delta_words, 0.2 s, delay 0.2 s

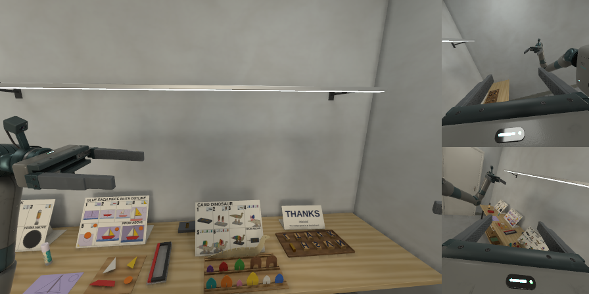R 375 189 233, -84 7 54, 52 -21 83, 128. L -209 118 365, 100 7 4, 4 10 -99, 128. Base. Head 3 11. Camera 835, 0 20 98, 100 0 0

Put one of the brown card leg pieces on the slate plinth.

R away 1 tipaway 0 L away 1 B582593406
